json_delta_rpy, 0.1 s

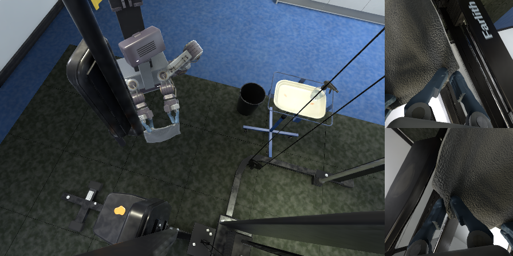R 420 -79 444, 83 6 -55, -43 71 -56, 4. L 421 60 444, 83 -6 -55, 43 71 56, 4. Base. Camera 922 -73 1526, -36 17 -92, 37 93 3

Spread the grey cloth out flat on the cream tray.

{"right": {"position": {"x": 0.0, "y": 0.0, "z": -6.3}, "grip": 0.08}, "left": {"position": {"x": 0.0, "y": 0.0, "z": -6.2}, "grip": 0.09}}
